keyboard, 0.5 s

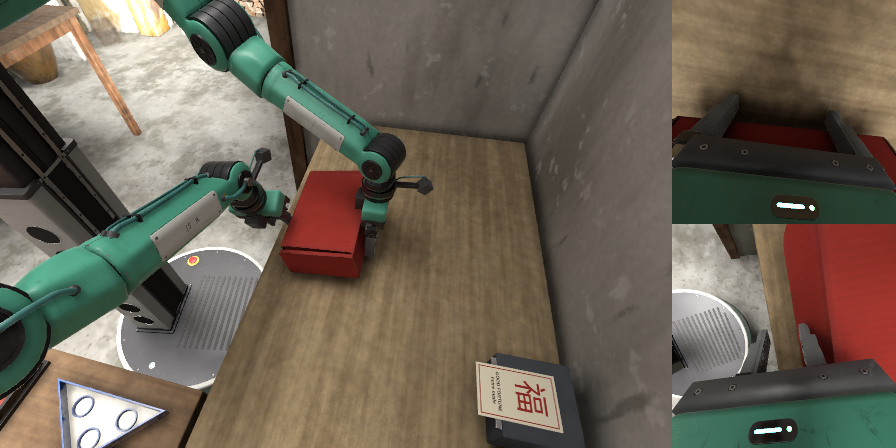R -146 590 489, 28 91 31, 95 -21 -23, 37. L 68 613 470, -1 100 -4, -23 -5 -97, 110. Base. Camera 633, -3 78 63, 100 3 0

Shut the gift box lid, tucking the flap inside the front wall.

R> a9 w2 z3 L> d3 s1
